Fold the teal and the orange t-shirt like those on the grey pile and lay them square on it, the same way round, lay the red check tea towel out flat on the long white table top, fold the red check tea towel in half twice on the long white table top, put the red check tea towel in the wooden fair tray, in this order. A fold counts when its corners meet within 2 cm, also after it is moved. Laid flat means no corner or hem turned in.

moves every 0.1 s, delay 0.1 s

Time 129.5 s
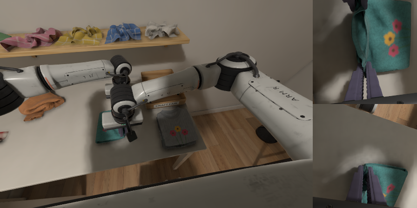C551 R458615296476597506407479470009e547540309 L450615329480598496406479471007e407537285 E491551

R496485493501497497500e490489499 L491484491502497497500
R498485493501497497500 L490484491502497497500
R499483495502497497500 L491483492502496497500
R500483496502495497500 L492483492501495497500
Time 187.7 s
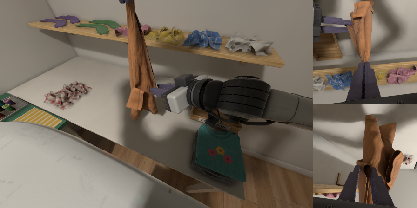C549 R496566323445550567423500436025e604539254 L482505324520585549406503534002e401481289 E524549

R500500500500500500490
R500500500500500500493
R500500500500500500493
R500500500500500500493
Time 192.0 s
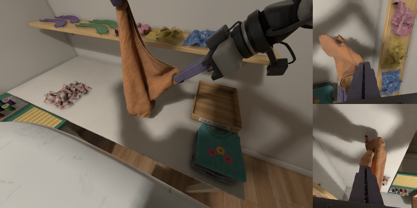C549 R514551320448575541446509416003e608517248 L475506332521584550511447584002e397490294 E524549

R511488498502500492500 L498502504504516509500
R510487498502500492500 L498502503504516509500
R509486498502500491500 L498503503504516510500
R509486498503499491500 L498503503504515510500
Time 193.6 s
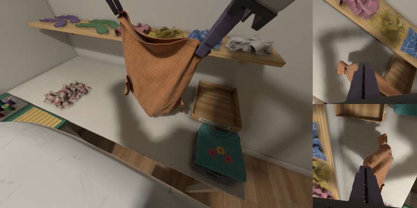C549 R526528317486585550458541419003e597493245 L472511337521583552589462524002e395496297 E524549

R503489499501501494500 L499503502503511507500
R502490500501501495500 L500502502503510507500
R501490499501500495500 L500502501503510506500
R502490499501500495500 L500502501503509506500
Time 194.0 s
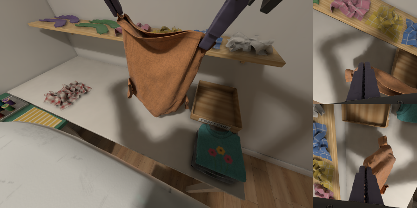C549 R527524317493585552461545420003e593489244 L472512338521582552595471507002e395497298 E524549

R502491499501500495500 L499502501502508505500
R501495500 L499501501501505503500
R500498500501501499500 L500501500501502501500
hold
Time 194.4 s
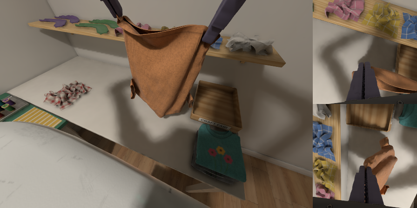C549 R527521316498585553463548421003e590486244 L472513338522582553597476497002e394498299 E524549

R500500500 L500500500500500500500
hold
hold
hold
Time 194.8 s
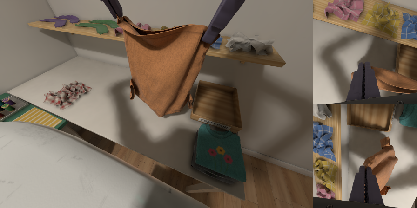C549 R527521316498585553463549421003e590486244 L472513338522582553597477497002e394498299 E524549

R501496500500500498500 L500501500501504502500e498499498
R501492500501500496500 L500501501502507504500
R500492499501500496500 L499501501502508505500
R500493499501500496500 L499502501502507505500
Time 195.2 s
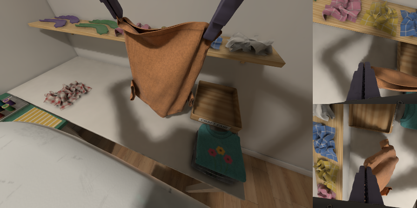C549 R527519316501584554465551421003e589485244 L472513339522582553598480490002e394498298 E524549

R501493500501500496500 L500502501502507505500
R500493500501500497500 L500502501502507504500
R500493499501500497500 L500502500502506503500
R500494499501500497500 L500501500502505503500
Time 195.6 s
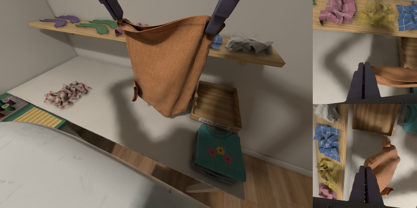C549 R528516316505584555467553422003e586483244 L472514339522582553597487479002e393499299 E524549

hold
L500500500500501501500
hold
hold
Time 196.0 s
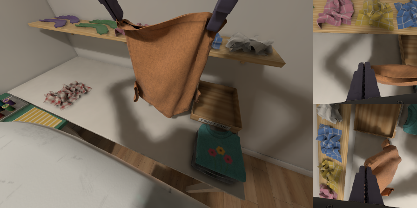C549 R528515316507583555468554422003e585482243 L472514339522582553596490475002e393499299 E524549

L500500500
hold
hold
hold
hold
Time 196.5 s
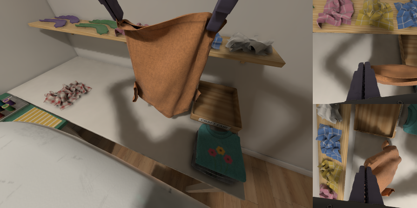C549 R528515316507583555468554422003e585482243 L472514339522582553596490476002e393499299 E524549

hold
hold
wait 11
B500500504
B500500516
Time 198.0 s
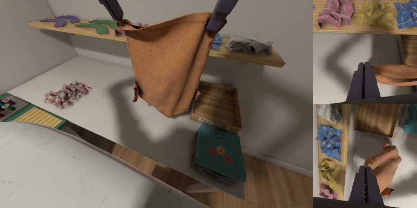C549 R528515316507583555468554422003e585482243 L472514339522582553596490476002e393499299 E524549

B500500533
R498499501 L498500500 B500500549
B500500560
R499500500 B500500565
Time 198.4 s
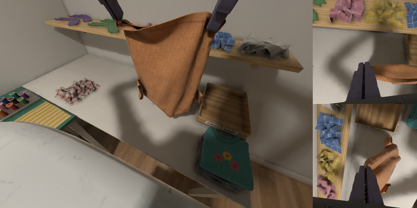C549 R527514316507583555468554422003e585482243 L471514339522582553596490476002e393499299 E524549

B500500566
B500500562
B500500552
B500500538
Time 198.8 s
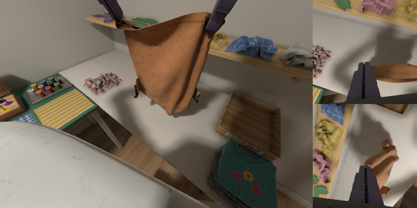C549 R527515316507583555468554422003e585482243 L471514339522582553596490475002e393499299 E524549

B500500522
L501500500
R502500499500500500500 L502500500
hold
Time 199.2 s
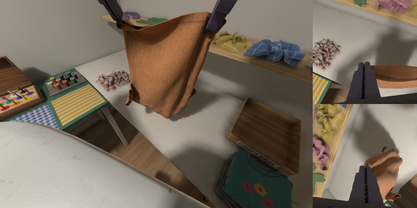C549 R527515316508583555468554422003e585482243 L471514339522582553596490475002e393499299 E524549

R500500500
hold
hold
hold
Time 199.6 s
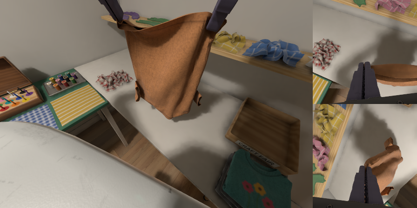C549 R528515316508583555468554422003e585482243 L472514339522582553596490475002e393499299 E524549

hold
hold
hold
hold
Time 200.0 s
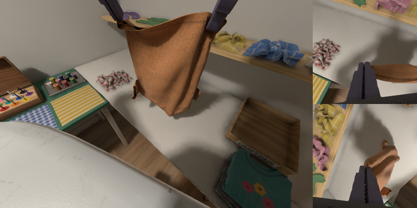C549 R528515316508583555468554422003e585482243 L472514339522582553596490475002e393499299 E524549

R499500494498502500500 L501500498499502501500
R499501488495504501500 L501501496497504502500
R498501484493505501500 L502501494496505503500
R498501482492506501500 L503501492496506504500
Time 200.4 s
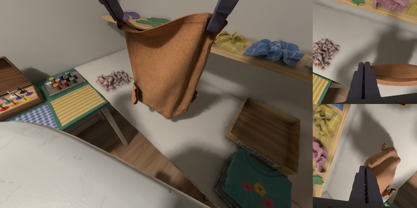C549 R527515314509585552465552422003e584481243 L472515338522583551596491473002e394499299 E524549

R497501480492507501500 L502501492495507504500
R497501477491508501500 L502502491494508504500
R497502476490509502500e491491495 L503502491494509504500
R498502475489509502500e490488490 L503502490494509505500
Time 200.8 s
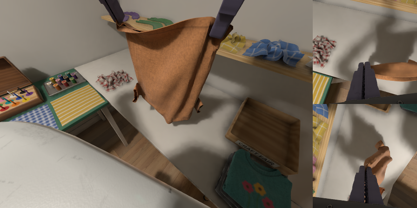C549 R526515305512591540456541420003e580479243 L473515335522588542593494463002e396498300 E524549

R498502474489508502500e490487489 L503502490494509505500
R497501475489509502500e490488490 L503502490495509505500
R497501476490509502500e492492494 L504502490495509505500
R497502477490508502500e495496497 L503501491494508504500
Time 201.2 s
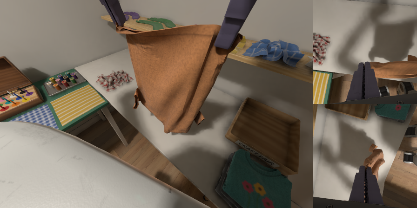C549 R525516294513596523444527421003e576474239 L474516330521593531587497451002e399496302 E524549

R498502479491507501500e495496496 L503501492494507504500
R498501481492507501500e494493493 L502502493495507504500e505494499
R498501483493506501500e496495494 L501502494497506503500e503493497
R498500486494504501500e498498498 L502500494498505502500e502494497
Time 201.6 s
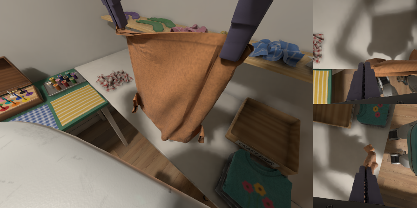C549 R524517284513599509435515425003e574471236 L476517327518596521581498442002e402494302 E524549

R499500493 L501500497498503501500
R500500498499501500500
hold
L500500500
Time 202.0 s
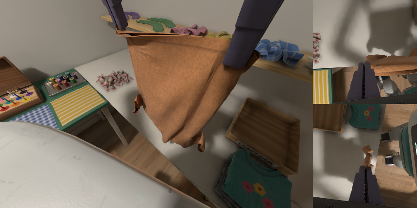C549 R523517281513599503432511427003e573471236 L476517325517597517578498438002e403493302 E524549

hold
hold
hold
hold
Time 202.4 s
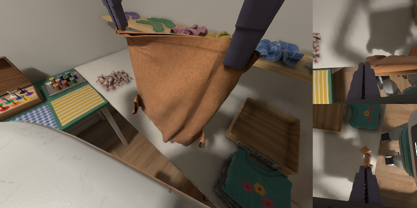C549 R523517281513599503432511427003e573471236 L476517325517597517578498438002e403493302 E524549

hold
hold
hold
hold
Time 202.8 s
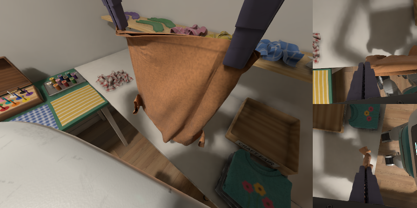C549 R523517281513599503432511427003e573471236 L476517325517597517578498438002e403493302 E524549

hold
hold
hold
hold
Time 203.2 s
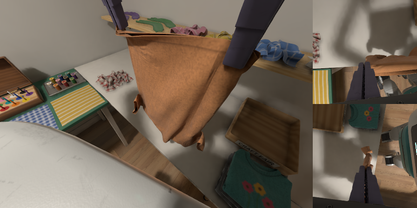C549 R523517281513599503432511427003e573471236 L476517325517597517578498438002e403493302 E524549

hold
hold
hold
hold
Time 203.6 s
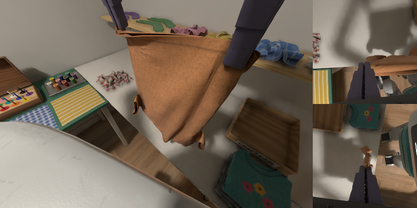C549 R523517281513599503432511427003e573471236 L476517325517597517578498438002e403493302 E524549

hold
hold
hold
hold
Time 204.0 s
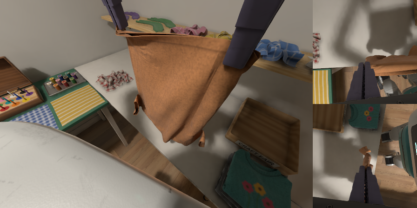C549 R523517281513599503432511427003e573471236 L476517325517597517578498438002e403493302 E524549

hold
hold
hold
hold
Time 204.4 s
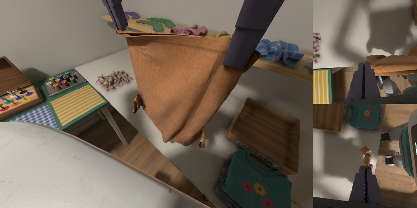C549 R523517281513599503432511427003e573471236 L476517325517597517578498438002e403493302 E524549

hold
hold
hold
hold
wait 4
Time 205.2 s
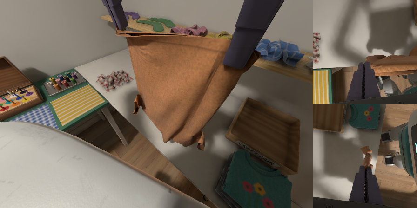C549 R523517281513599503432511427003e573471236 L476517325517597517578498438002e403493302 E524549

hold
hold
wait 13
R499503498499500502500 L498502499
R497505497 L497505497
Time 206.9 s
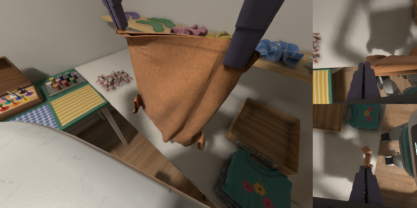C549 R523517281513599503432511427003e573471236 L476517325517597517578498438002e403493302 E524549

R497506497499500503500 L497506497500501501500
R497507497498500503500 L497507497
R498508497498500503500 L498508498500501500500
R499509498498500503500 L498509499500502500500
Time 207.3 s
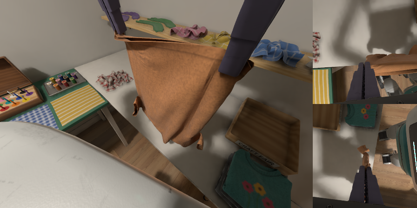C549 R522520279509600501432507427003e575472236 L475520324516597517578498437002e401494302 E524549

R499510499498500504500 L498510499
R500511500498500504500 L500511499501501500500
R501512501 L501512501
R503513502 L502513503
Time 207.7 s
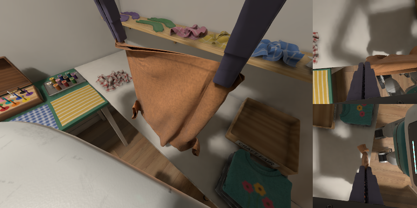C549 R522524279504600498432501427003e579474237 L474524324517597518577499436002e399497302 E524549

R505515505 L505515506
R507516508501500500500 L508516508
R509517510501500499500 L509517510e502503503
R510517510502500498500 L510518510e502503503
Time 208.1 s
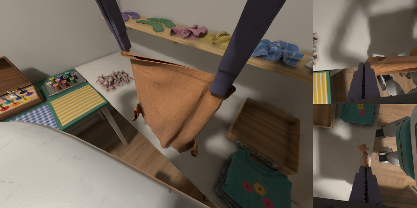C549 R524531281504600499432501427003e582477239 L476530326517597518577499436002e399499304 E524549

R511518511503500498500 L511518511501501499500e503504505
R512518513503500498500 L512519513502501499500
R514520515503500497500 L514519515502500498500
R515520516503500497500e504505502 L515520516
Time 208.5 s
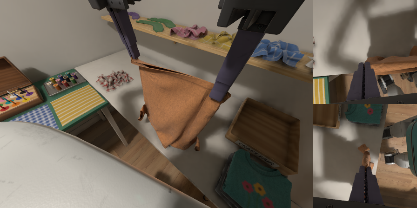C549 R529538286506600502432506427003e585479240 L481539331517597519576499435002e401501306 E524549

R516521517503500497500 L516521517501500499500
R517521518503500498500 L516521518502500499500
R517522518503500498500 L517522518502500498500
R518523518503500497500 L517523518502500498500
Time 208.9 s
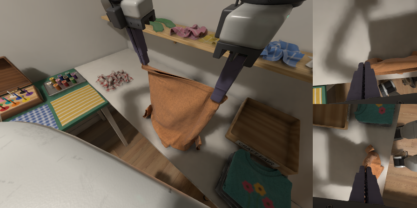C549 R536548293511599506432512427003e587482242 L488547338519596520576499435002e405504310 E524549

R517524519504500496500 L517524519503500498500e509505507
R518525520504500497500 L518525520503500497500
R519526520504500497500 L519526520502500497500
R519526521504500497500 L520527520502500498500
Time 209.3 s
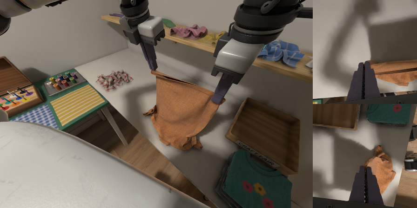C549 R543558302515598511433518428003e590487245 L496558347522595523576498435002e409507313 E524549

R519527521503500497500 L519527521503500498500
R520527521503500497500e502510507 L519526521503500497500
R520527521504500497500 L519526521503500497500
R519526520504500497500 L519527520503500498500
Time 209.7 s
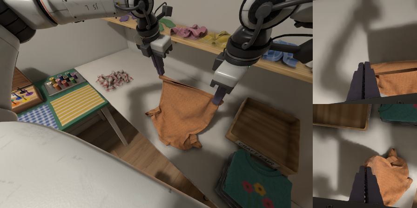C549 R552570311519597515434524429003e591492248 L504570356525593526576498435002e415511317 E524549

R519526520504500497500 L519527520503500498500
R518527520503500497500 L518527520502500498500e517510507
R517527519503500497500 L518526519502500498500e518511507
R517526518503500498500 L517526518e517511506
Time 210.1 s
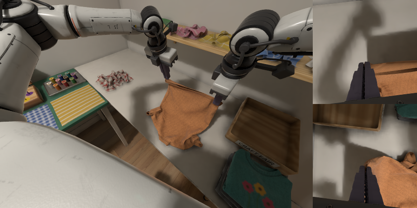C549 R560582320524595520435530430003e592498252 L512582365527592529576498435002e423516321 E524549

R517525517503500498500 L517525518502500499500
R517525517503500498500 L516525517502500499500
R516524517503500498500 L515525516
R515523517503500498500 L515524517501500498500
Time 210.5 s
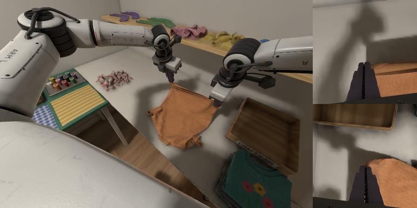C549 R568594327527594523436535432003e593504256 L520593372529591531576498435002e431522324 E524549

R514523516503500498500 L515523516
R513523515502500498500 L514522515502500499500
R514522513502500498500 L513521514502500499500
R513520513503500498500 L512521513
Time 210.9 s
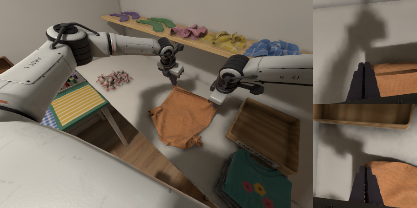C549 R574604334529592526437539433003e592511260 L526604379530590532576498435002e440529325 E524549

R512519513503500498500 L512519512501500499500
R511519512502500498500 L512518512
R510517511 L510517511501500499500
R509515510502500499500 L509516510
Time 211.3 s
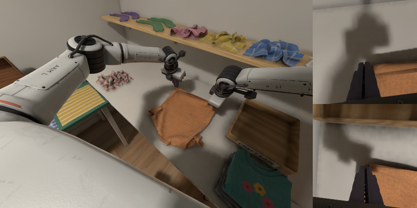C549 R579613340532590529438543434003e591518262 L532613385531589533576497435002e448535325 E524549

R509514509502500498500e501518503 L508514509
R507513508 L508512508501500500500
R505508505 L505507505
L501502501501500499500
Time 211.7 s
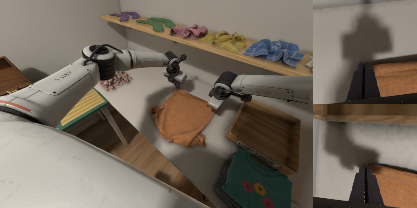C549 R583619344534589530439545435003e591525264 L535619389532589534576497435002e455541324 E524549

hold
hold
hold
L500501501
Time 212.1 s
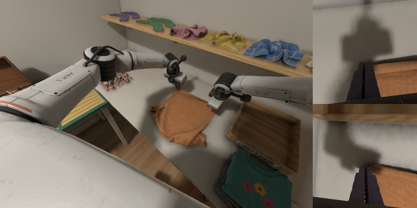C549 R584619344534589530439545435003e591525264 L536619389532588534576497435002e454541324 E524549

R501503500 L500504503
R503506501500500500512 L500507504500500500513
R504505502 L500506505
R504501504501500500523 L499503505500500500524
